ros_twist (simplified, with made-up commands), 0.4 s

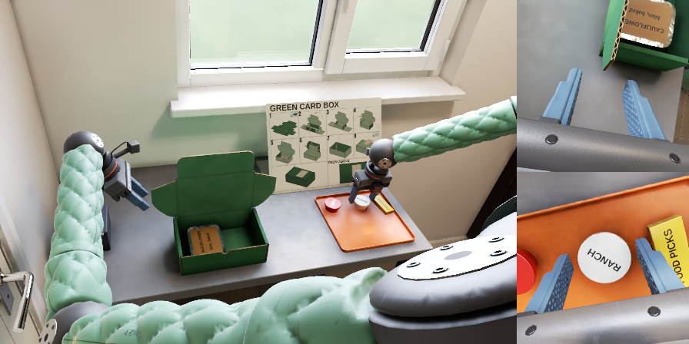R 724 -444 36, 16 -4 -99, -26 -97 0, 66. L 888 227 159, -17 -55 -82, -96 27 2, 44. Base. Camera 60 447 926, 64 -45 -62, -51 -85 9

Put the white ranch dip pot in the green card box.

right_twist: {linear: {x: 0.000, y: 0.001, z: -0.013}, angular: {x: 0.00, y: 0.00, z: 0.00}}
right_gripper: {position: 0.066}
left_twist: {linear: {x: 0.000, y: 0.000, z: 0.000}, angular: {x: 0.00, y: 0.00, z: 0.00}}
left_gripper: {position: 0.044}
cmd_vel: {linear: {x: 0.000, y: 0.000}, angular: {z: 0.000}}
